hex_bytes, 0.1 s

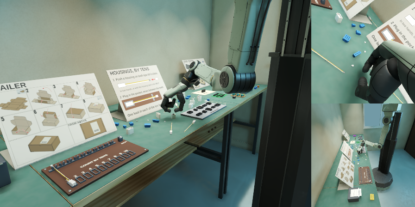R 85 334 1034, -1 100 0, -100 -1 6, 5, tips 22 39 129, 24 74 131, 8 52 89, -14 48 79. Base. Camera 1157, 0 26 96, 100 2 0

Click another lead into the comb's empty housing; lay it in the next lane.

82F80E845800800800F46800800800800800800800800800800800800800800800
